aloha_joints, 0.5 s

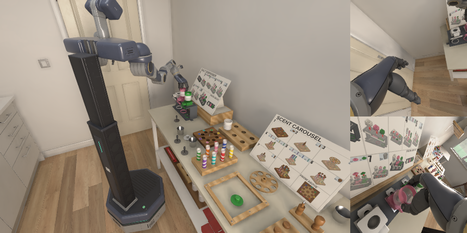R joints -23 64 4 25 -38 -106 112, 606 -118 225, 0 -2 -100, -11 -99 2, 50, tips 13 14 124, 24 79 126, 6 79 126, -10 43 56, -22 42 51. L joints -95 -66 142 122 77 -111 16, 352 369 465, 0 0 -100, -100 0 0, 96, tips 15 12 123, 21 -106 124, 4 -106 125, -13 -107 122, -28 -104 102. Torso joints 741. Base. Camera -566 -930 803, 68 53 -51, 60 -80 -4
[-1.665, -1.161, 2.476, 2.122, 1.337, -1.933, 0.284, 1.00, 0.015, 0.012, 0.123, 0.021, -0.106, 0.124, 0.004, -0.106, 0.125, -0.013, -0.107, 0.122, -0.028, -0.104, 0.102, -0.396, 1.123, 0.070, 0.441, -0.668, -1.847, 1.958, 0.53, 0.013, 0.014, 0.124, 0.024, 0.079, 0.126, 0.006, 0.079, 0.126, -0.010, 0.043, 0.056, -0.022, 0.042, 0.051, 0.741, 0.000, 0.000, 0.000]

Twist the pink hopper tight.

[-1.665, -1.160, 2.476, 2.122, 1.337, -1.933, 0.284, 1.00, 0.015, 0.012, 0.123, 0.021, -0.106, 0.124, 0.004, -0.106, 0.125, -0.013, -0.107, 0.122, -0.028, -0.104, 0.102, -0.400, 1.088, 0.049, 0.504, -0.672, -1.844, 1.881, 0.60, 0.013, 0.009, 0.124, 0.024, 0.083, 0.126, 0.006, 0.083, 0.126, -0.011, 0.043, 0.055, -0.021, 0.041, 0.051, 0.741, 0.000, 0.000, 0.000]
